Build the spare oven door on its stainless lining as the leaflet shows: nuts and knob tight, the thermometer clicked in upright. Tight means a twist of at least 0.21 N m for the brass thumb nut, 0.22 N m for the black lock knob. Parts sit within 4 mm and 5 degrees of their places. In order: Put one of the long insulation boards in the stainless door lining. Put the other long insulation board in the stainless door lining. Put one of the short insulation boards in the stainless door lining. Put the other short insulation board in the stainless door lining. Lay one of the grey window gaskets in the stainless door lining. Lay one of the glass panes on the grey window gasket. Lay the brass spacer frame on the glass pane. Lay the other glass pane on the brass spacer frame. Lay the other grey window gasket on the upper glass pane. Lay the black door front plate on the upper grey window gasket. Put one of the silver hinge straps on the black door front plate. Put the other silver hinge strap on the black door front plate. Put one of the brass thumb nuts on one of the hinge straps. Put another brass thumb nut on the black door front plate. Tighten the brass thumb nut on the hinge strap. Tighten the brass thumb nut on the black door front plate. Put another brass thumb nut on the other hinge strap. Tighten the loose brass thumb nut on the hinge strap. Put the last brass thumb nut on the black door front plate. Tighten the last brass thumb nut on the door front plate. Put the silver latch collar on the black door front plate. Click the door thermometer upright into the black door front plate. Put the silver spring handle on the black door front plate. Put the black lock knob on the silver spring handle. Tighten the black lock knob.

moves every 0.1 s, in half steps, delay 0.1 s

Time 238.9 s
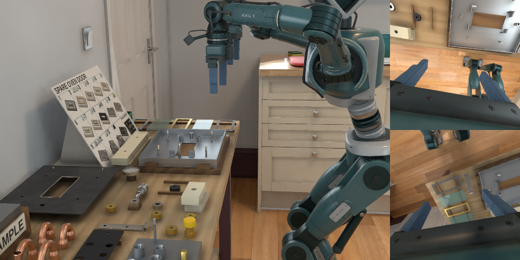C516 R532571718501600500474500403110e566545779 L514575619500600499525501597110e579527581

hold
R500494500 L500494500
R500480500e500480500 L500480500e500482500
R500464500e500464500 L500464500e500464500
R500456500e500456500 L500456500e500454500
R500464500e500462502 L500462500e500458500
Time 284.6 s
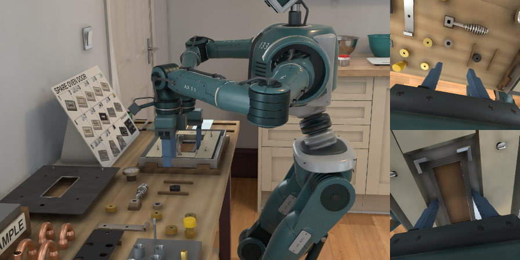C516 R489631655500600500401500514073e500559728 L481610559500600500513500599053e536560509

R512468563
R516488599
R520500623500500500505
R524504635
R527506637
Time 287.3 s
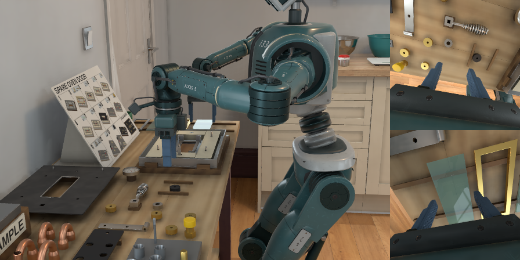C516 R504633738499600500401499514078e567557773 L481610559500600500513500599053e537559509

R500520500
R498508500500500500484
hold
R500500500
hold
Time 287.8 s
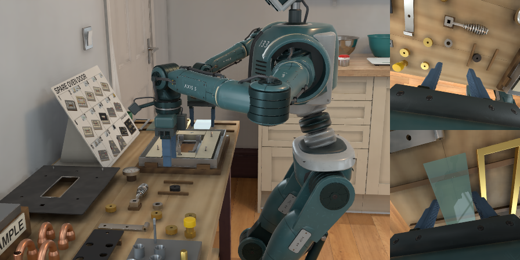C516 R503637738500600500401500514070e565557773 L481610559500600500513500599053e537559509

R500496500
R500474494
R497452482500500500490
R491446448
R485452415e437488494 Le500500498
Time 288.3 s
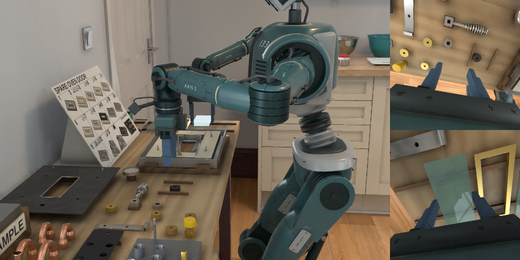C516 R503630735499600500401499515069e566557773 L481610559500600500513500599053e537559509

R481470389
R478484379
R478492375
R478492375e379488447
R478492375e382488437
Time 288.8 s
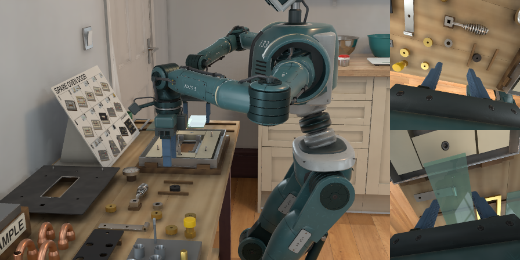C516 R498624706500600500401500514069e542555768 L481610559500600500513500599053e537559509

R476492375e385494423
R478492375e392496413
R478492375e402494404
R478494377
R479496383
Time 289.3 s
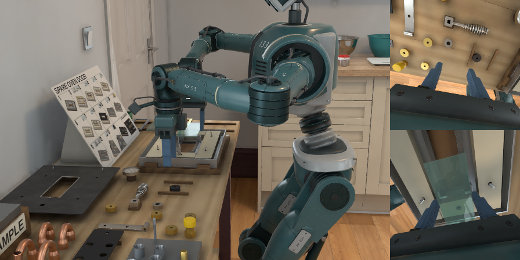C516 R492623673500600500401500515069e513552747 L481610559500600500513500599053e536559509

R484502409
R488510439
R494514470
R497512490
R500508500
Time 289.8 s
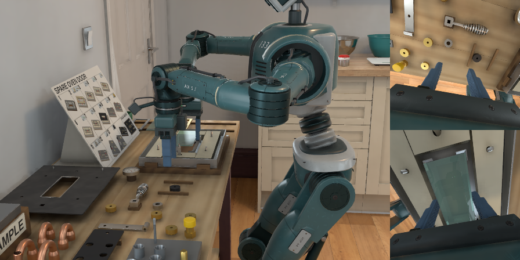C516 R489625655500600500401500514069e501554728 L481610559500600500513500599053e537560509

hold
hold
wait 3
R500498502
hold
hold
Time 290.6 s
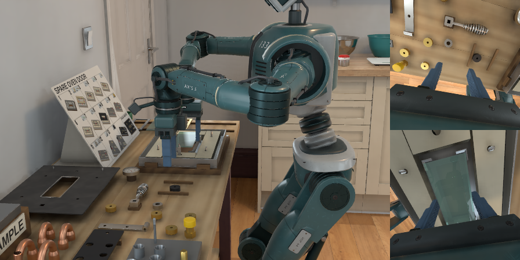C516 R489625656500600500401500515069e501555728 L481610559500600500513499599053e537560509

hold
R500502500
R500506498
R500510498
R500510498
R500510500
R500510500
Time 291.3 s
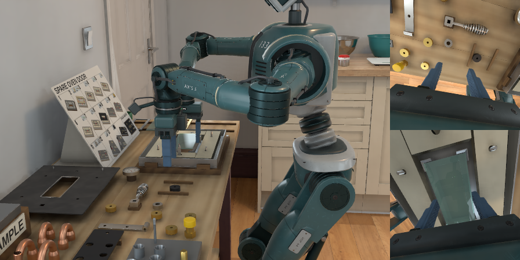C516 R489627655500600500401500514069e500556728 L481610559500600500513500599053e537560509

R500512500
R500512500
R500512500
R500512500
R500510500
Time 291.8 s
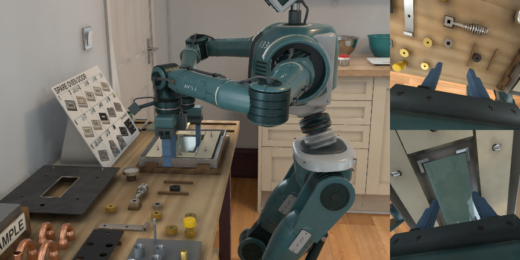C516 R489630655500600500401500515069e500558728 L481610559500600500513500599053e537560509

R500510500
R502508500
hold
hold
R502502500500500500514
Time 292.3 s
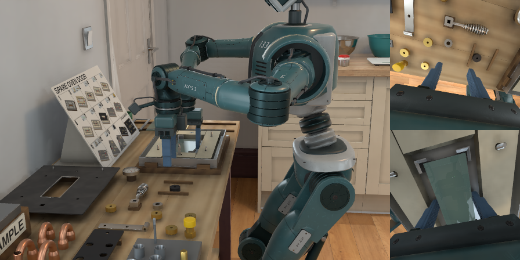C516 R489632655500600500401500514069e500559728 L481610559500600500513500599053e537559509

R500502500500500500504
R500496500
R500472500
R500448506
R498440526
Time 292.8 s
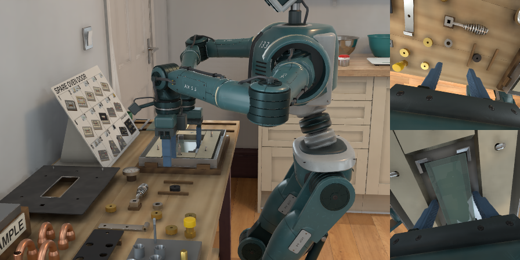C516 R489631655500600500401500514073e500558728 L481610559500600500513500599053e537560509

R495448552
R493472585e545476575
R491492609500500500505
R491504621
R490508623
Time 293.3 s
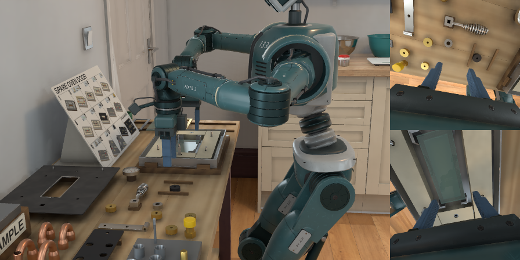C516 R487620672500600499401500514077e509552743 L481610559500600501513499599053e537560509

R490508623
R490508623
R490508625e582500555
R490508625
R490506623
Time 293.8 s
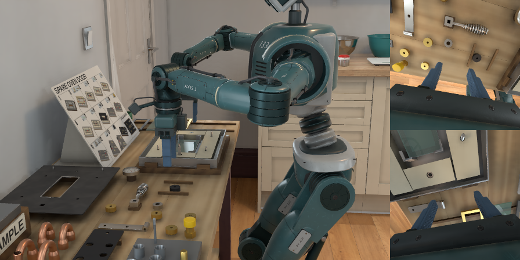C516 R485622701500600499401500514078e531553762 L481610559500600501513499599053e537560509

R491510621
R491512619
R491516609
R493524579
R495528546
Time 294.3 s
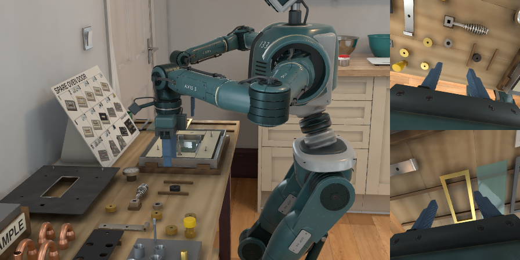C516 R483625735499600499401500514078e548555770 L481610559500600501513499599053e537560509

R497520520
hold
hold
hold
hold
hold
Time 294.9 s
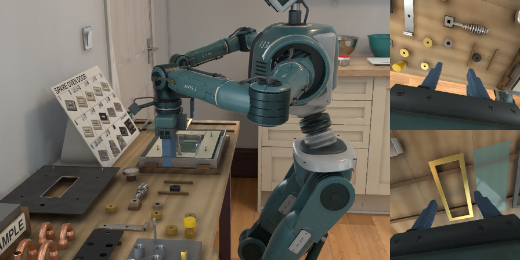C516 R482629741499600500401499514078e550556770 L481610559500600500513500599053e537560509

R500500496
hold
hold
hold
R500514500
R500528502
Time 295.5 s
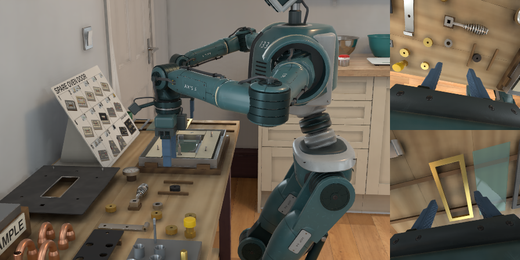C516 R482629741499600500401499514078e549556770 L481610559500600500513500599053e537560509

R498536502
R498534500e488502497
R500522500
R500508500500500500483
hold
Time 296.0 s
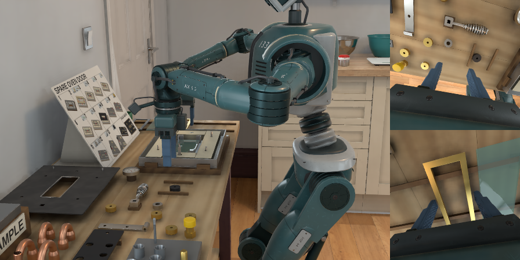C516 R482636741499600500401499514078e547557770 L481610559500600500513500599053e537559509

R500502500
hold
R500496500
R500470498
R500440492
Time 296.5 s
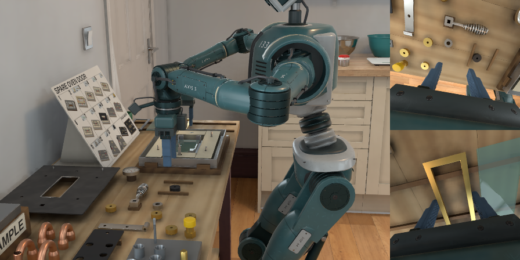C516 R482636741500600500401500514070e547557770 L481610559500600500513500599053e537559509

R502424464
R506426432
R508452397
R510480373e436486474
R514498363e424486467
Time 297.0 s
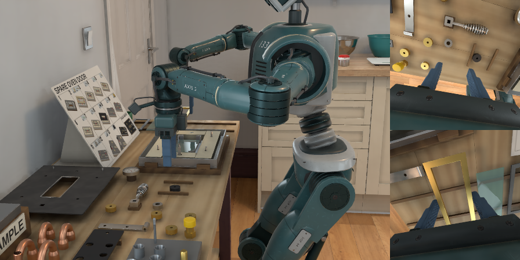C516 R483621725500600500401500515070e545554769 L481610559500600500513500599053e537559509

R512498363
R512498363
R512498363
R512498363
R512498363e408494408
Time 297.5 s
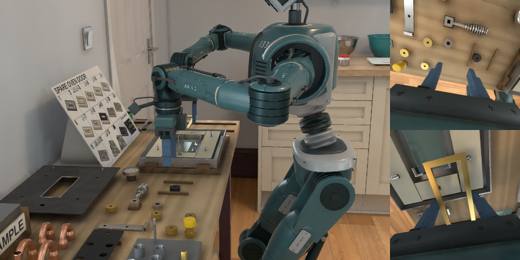C516 R486621692500600500401500515070e523552756 L481610559500600500513500599053e536559509

R512498365
R512502371
R510510399
R504520434
R500520470
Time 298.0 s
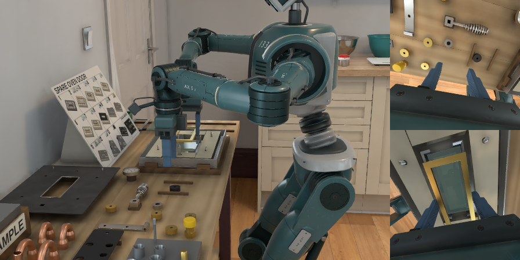C516 R489622658500600500401500514070e502553732 L481610559500600500513500599053e537559509

R500516492
hold
hold
R500498500
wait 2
R500502500
R500504500
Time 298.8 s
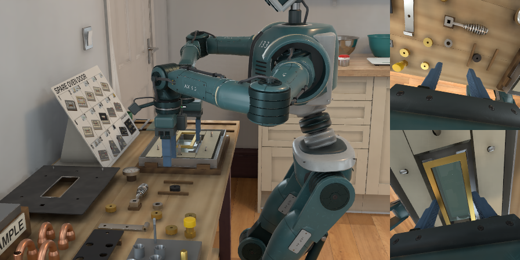C516 R489625655500600500401500514070e501555728 L481610559500600500513500599053e537559509

R500508500
R500510500
R500510500
R500510500
R500510500
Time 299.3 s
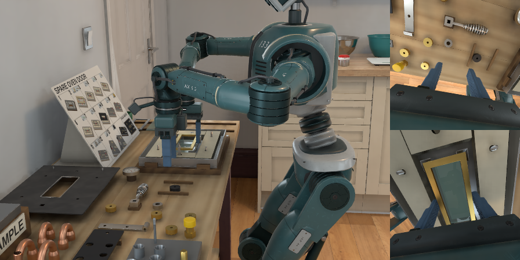C516 R489627655500600500401500514070e501556728 L481610559500600500513500599053e537559509

R500510500
R500510500
R500510500
R500508500
hold
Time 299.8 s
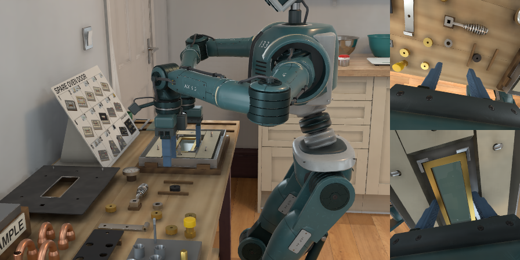C516 R489630655500600500401500514070e500558728 L481610559500600500513500599053e537559509

hold
R500500500500500500514
R500500500500500500505
hold
hold
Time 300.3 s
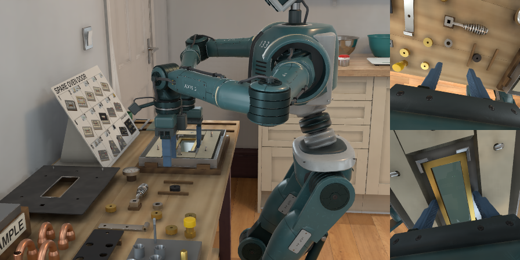C516 R489631655500600500401500514075e500558728 L481610559500600500513500599053e537559509

R500496500
R500478500
R498458506
R492444527
R483446553
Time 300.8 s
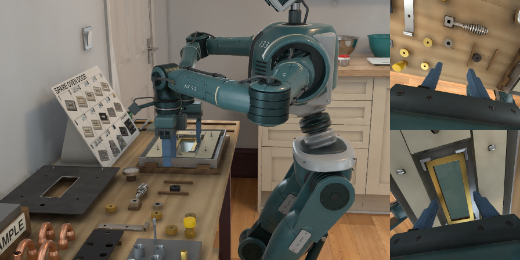C516 R488625656500600500401500514075e501556729 L481610559500600500513499599053e537559509

R473470586e543476571
R465494612500500500503e555488581
R460508625
R458510627
R460512625
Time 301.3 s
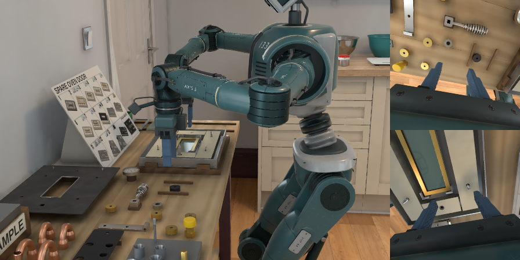C516 R480620682500600499401500515078e512552746 L481610559500600501513499599053e537560509

R458512625502500500500
R460512625
R460512625e542502531
R460510625
R460510625
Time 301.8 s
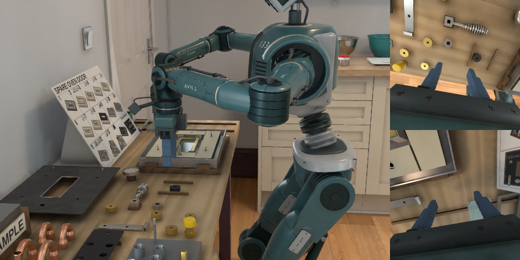C516 R469623715500600500401500514078e527554760 L481610559500600500513499599053e537559509

R460514623
R461516615500500500500
R471522586
R481526551
R491518521
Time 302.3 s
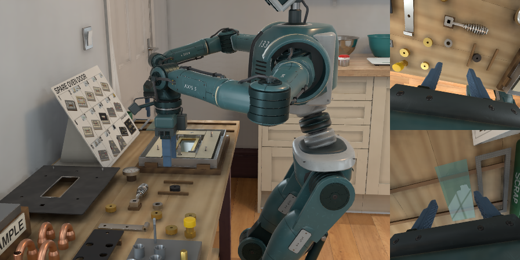C516 R461628743500600499401500515078e532556763 L481610559500600500513500599053e537559509

hold
hold
R500498500
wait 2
R500508500
R500522500
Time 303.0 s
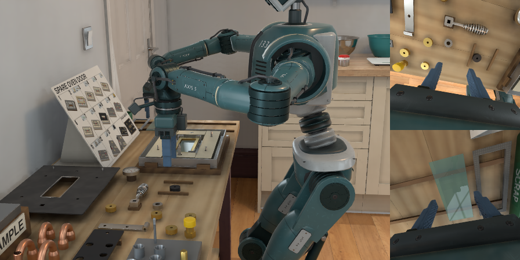C516 R460629744500600500401500514078e531557762 L481610559500600500513500599053e537559509

R500532500
R500536500
R500526500
R500514500500500500484
hold
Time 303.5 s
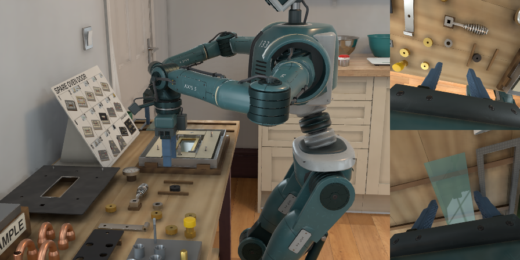C516 R460636744500600500401500515078e530560762 L481610559500600500513500599053e537559509

R500502500
hold
hold
R500484500
R500456498500500500490
R505432480e506470508
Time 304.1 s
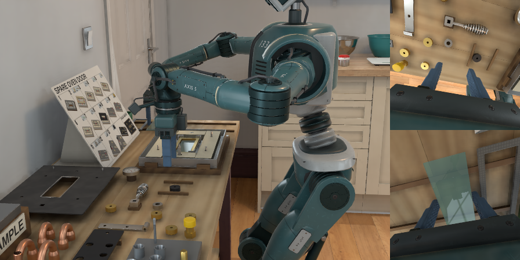C516 R460636744500600500401500514069e530559762 L481610559500600500513500599053e537559509

R517424451e510464505
R527442420
R534470396
R539490379
R540496375
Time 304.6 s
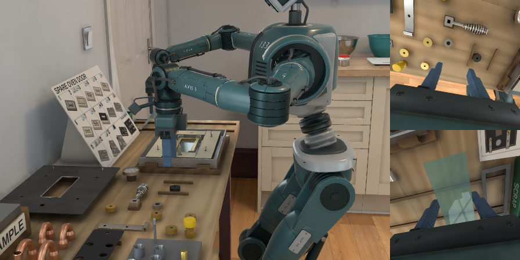C516 R464622732500600500401500515069e531553762 L481610559500600500513499599053e537560509

R540498377500500500500
R540498377
R540496375e445492455
R540496377e443490449
R538496377e438490438
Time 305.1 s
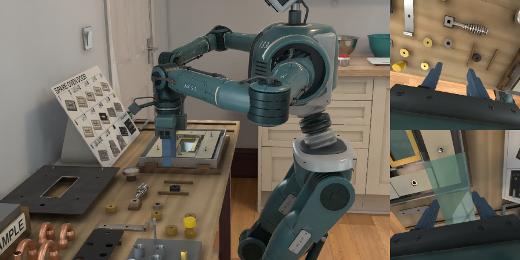C516 R474621700500600500401500515069e521553755 L481610559500600500513500599053e536560509

R538498377
R538498377
R541500379
R534510402
R522520435
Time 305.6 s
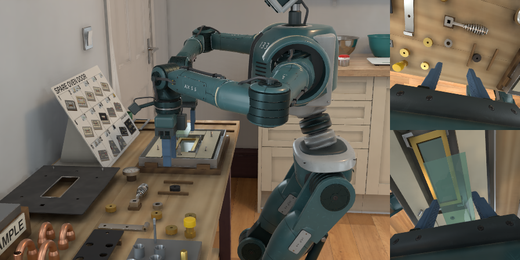C516 R486620665500600500401500515069e505552736 L481610559500600500513500599053e536560509

R510524465
R503520488
R500512498
hold
hold
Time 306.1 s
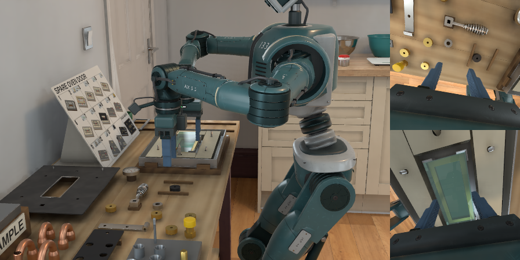C516 R489625655500600500401500515069e501555728 L481610559500600500513500599053e536560509

hold
hold
hold
hold
R500500502
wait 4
R502502500
R502506500
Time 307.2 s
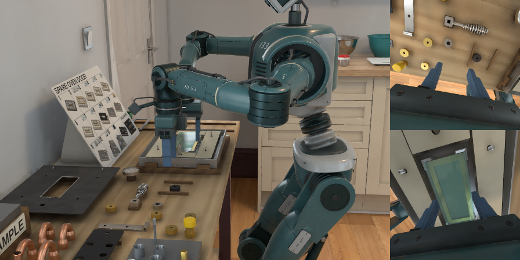C516 R489625656500600500401500515069e501555728 L481610559500600500513499599053e537560509

R500510500
R500510498
R500510500
R500512500
R498512500
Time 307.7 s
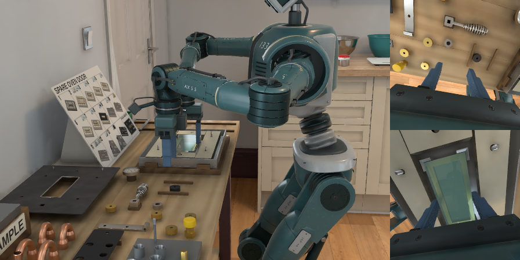C516 R489628656500600500401500515069e500556728 L481610559500600500513499599053e536560509

R500508500
hold
hold
R500502500500500500514
R500502500500500500504
hold
